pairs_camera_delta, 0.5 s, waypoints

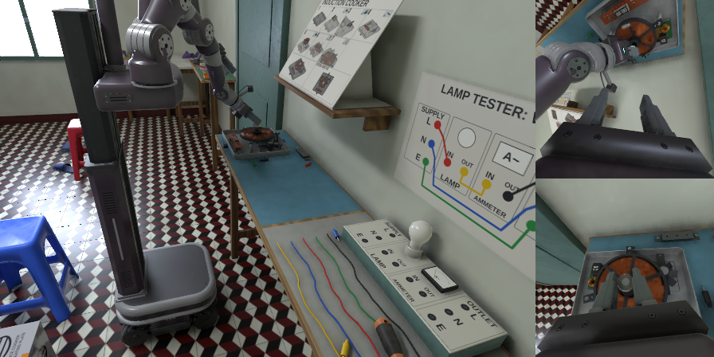R -53 -269 1467, 63 44 64, 45 46 -77, 28. L -169 -474 1400, 65 75 9, 35 -41 84, 56. Base. Camera 603, 5 -87 -49

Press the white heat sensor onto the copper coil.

R: position x=+5 y=+22 z=+15 rotation rx=+0.2 ry=+0.4 rz=+0.1 grip=-28 | L: position x=-1 y=+0 z=-1 rotation rx=+0.4 ry=-0.1 rz=+0.0 | base forward=+0 left=+0 turn_left=+0.0
